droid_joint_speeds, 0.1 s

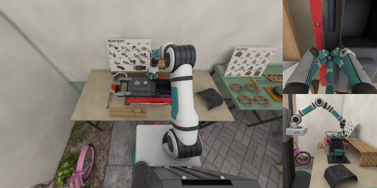R joints -7 44 83 0 53 -118, 677 77 198, 0 0 -100, -58 82 0, 21, tips 0 -18 146, 18 -5 147, 11 15 147, -10 15 146, -17 -5 147. Torso joints 713. Base. Head 0 57. Camera 13 187 906, 54 0 -84, 0 -100 0

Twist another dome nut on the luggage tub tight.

[0.01, 0.05, -0.06, 0.00, 0.06, -1.94, 0.87, 0.000, 0.000, 0.000, 0.000, 0.000, 0.000, 0.000, 0.000, 0.000, 0.000, 0.000, 0.000, 0.000, 0.000, 0.000, 0.000, 0.000, 0.000, 0.00, 0.00, 0.00]
